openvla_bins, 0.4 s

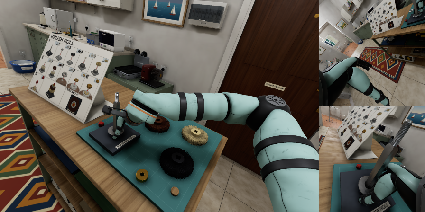R -149 83 497, -53 76 38, -10 -50 86, 38, tips 13 4 105, 13 74 106, 5 37 54. L -386 120 -58, -17 86 48, 52 49 -70, 81, tips 13 10 103, 18 -89 104, 3 -90 105. Base. Head -33 14. Camera 1241, 17 -86 -48

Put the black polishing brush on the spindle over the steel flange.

129 126 127 128 128 128 140 128 129 128 128 128 128 128 128 132 128 128 128 128 128 128 255 128 128 128 128 128 128 128 128 128 128 128 128 128 128
